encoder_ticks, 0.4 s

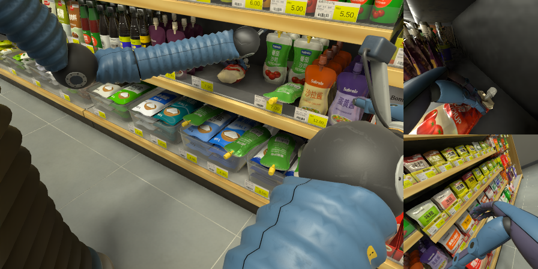R joints 30 25 -35 106 3 -32 110, 797 -18 657, 45 86 -26, 89 -46 0, 116, tips 15 -27 139, 23 111 142, 6 111 142, -11 111 137. L joints 28 20 5 74 142 88 -49, 737 705 440, 41 47 -78, 66 -75 -11, 12, tips 16 -14 145, 20 -35 139, 6 -45 143, -10 -45 138. Torso joints 209. Camera 468 -317 866, 10 81 -58, 99 -13 -2
2392,2327,1646,3251,2078,1683,3303,116,15,-27,139,23,111,142,6,111,142,-11,111,137,2369,2278,2103,2894,3660,3054,1495,12,16,-14,145,20,-35,139,6,-45,143,-10,-45,138,209

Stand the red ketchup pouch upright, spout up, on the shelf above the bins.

2393,2327,1646,3252,2078,1683,3303,116,15,-27,139,23,111,142,6,111,142,-11,111,137,2363,2277,2101,2903,3651,3050,1508,1,16,-26,146,20,-32,138,5,-38,139,-10,-41,137,208
